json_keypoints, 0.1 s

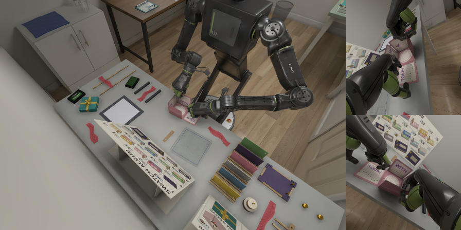R 418 1 58, 18 3 -98, 98 11 18, 0, tips 17 34 106, 20 47 105, 6 45 62, -10 43 56, -22 42 51. L 434 135 28, 7 -12 -99, -42 89 -14, 32, tips 16 -14 108, 16 -79 109, 6 -44 74, -10 -40 66, -22 -39 60. Base. Camera 888 420 838, -38 -39 -84, -70 72 -3
{"right": {"points": [396.8, -2.7, 176.3, 408.5, -0.3, 56.5, 428.1, 1.8, 60.1], "thumb": [17.1, 34.4, 106.1], "index": [20.0, 47.1, 105.3], "middle": [6.4, 44.9, 62.5], "ring": [-9.9, 43.1, 55.8], "little": [-21.7, 41.8, 51.0]}, "left": {"points": [425.1, 149.6, 147.2, 422.8, 157.9, 24.8, 444.8, 111.6, 32.2], "thumb": [16.0, -14.5, 108.3], "index": [16.0, -78.8, 109.0], "middle": [6.2, -43.7, 74.3], "ring": [-9.8, -40.2, 66.1], "little": [-21.7, -39.0, 59.8]}, "base": [0.0, 0.0, 0.000]}

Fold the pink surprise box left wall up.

{"right": {"points": [397.1, -2.4, 171.4, 408.3, -0.5, 51.6, 427.9, 1.6, 55.1], "thumb": [14.3, 38.4, 103.1], "index": [22.7, 35.6, 96.8], "middle": [6.3, 44.7, 63.1], "ring": [-10.0, 43.4, 55.6], "little": [-21.4, 41.8, 51.0]}, "left": {"points": [425.1, 150.1, 145.1, 422.8, 158.1, 22.7, 444.7, 112.2, 30.1], "thumb": [15.9, -14.3, 108.3], "index": [16.1, -78.9, 108.9], "middle": [6.2, -43.7, 74.4], "ring": [-10.4, -40.3, 65.6], "little": [-21.2, -38.7, 59.3]}}
